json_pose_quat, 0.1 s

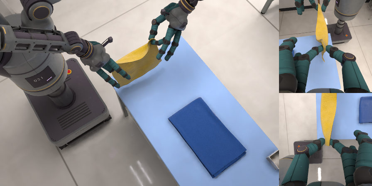R 391 371 1108, 1 38 -92, 100 -1 1, 0, tips 0 -15 233, 37 124 232, 0 13 236, -37 124 232. L 401 649 1120, -10 -72 -69, -99 14 -1, 0, tips 0 14 232, 37 -125 232, 0 -13 236, -37 -124 232. Camera 1093 177 2396, -34 17 -93, 54 84 -5
{"right": {"position": [0.391, 0.371, 1.108], "rotation": [0.135, -0.696, -0.691, -0.140], "gripper": 0.000, "thumb": [0.000, -0.015, 0.233], "index": [0.037, 0.124, 0.232], "middle": [0.000, 0.013, 0.236], "ring": [-0.037, 0.124, 0.232]}, "left": {"position": [0.401, 0.649, 1.120], "rotation": [0.294, 0.601, -0.696, 0.261], "gripper": 0.000, "thumb": [0.000, 0.014, 0.232], "index": [0.037, -0.125, 0.232], "middle": [0.000, -0.013, 0.236], "ring": [-0.037, -0.124, 0.232]}}

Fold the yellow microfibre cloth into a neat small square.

{"right": {"position": [0.367, 0.375, 1.110], "rotation": [0.112, -0.697, -0.699, -0.118], "thumb": [0.000, 0.004, 0.225], "middle": [0.000, -0.015, 0.222]}, "left": {"position": [0.371, 0.657, 1.106], "rotation": [0.311, 0.614, -0.662, 0.295], "thumb": [0.000, -0.003, 0.225], "middle": [0.000, 0.015, 0.223]}}
